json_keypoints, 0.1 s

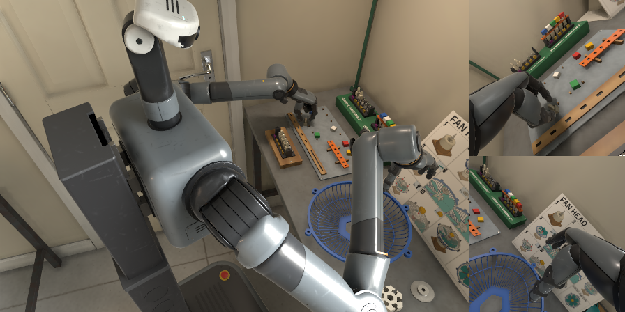R 560 -233 193, 0 0 -100, 100 0 0, 96, tips 17 -13 122, 29 106 123, 6 107 125, -18 107 121. L 640 240 35, 4 -3 -100, -91 41 -5, 8, tips 17 -29 123, 25 -63 125, 6 -43 75, -13 -40 67. Base. Camera -68 -530 897, 31 62 -72, 86 -51 -7
{"right": {"points": [559.7, -232.8, 313.5, 501.6, -232.8, 193.5, 617.6, -232.8, 193.4], "thumb": [16.8, -12.7, 121.9], "index": [29.1, 106.0, 123.5], "middle": [5.6, 107.0, 124.6], "ring": [-18.0, 106.8, 121.1]}, "left": {"points": [635.0, 244.2, 155.1, 627.0, 246.2, 34.6, 652.0, 234.7, 35.9], "thumb": [16.9, -29.0, 123.5], "index": [24.9, -62.8, 124.8], "middle": [5.6, -43.4, 74.9], "ring": [-13.1, -40.1, 66.7]}, "base": [0.0, 0.0, 0.000]}

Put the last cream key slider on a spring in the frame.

{"right": {"points": [559.6, -232.8, 313.5, 501.5, -232.9, 193.5, 617.5, -232.8, 193.4]}, "left": {"points": [635.8, 244.7, 152.9, 627.1, 245.7, 32.5, 652.0, 235.1, 33.7], "thumb": [17.0, -29.7, 122.9], "index": [24.8, -62.7, 124.4], "middle": [5.6, -43.4, 75.0], "ring": [-13.1, -40.1, 66.8]}}
